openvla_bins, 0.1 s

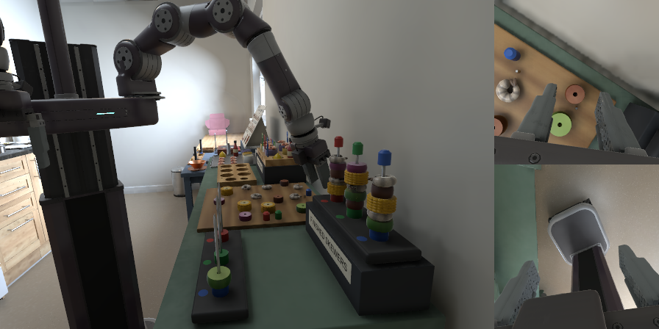R -418 0 464, 4 97 23, -94 12 -32, 94. L 202 43 738, 39 84 39, 45 19 -87, 46. Base. Camera 317, -4 -97 -23

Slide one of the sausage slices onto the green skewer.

128 128 128 128 128 128 255 128 134 130 127 128 128 124 128 128 128
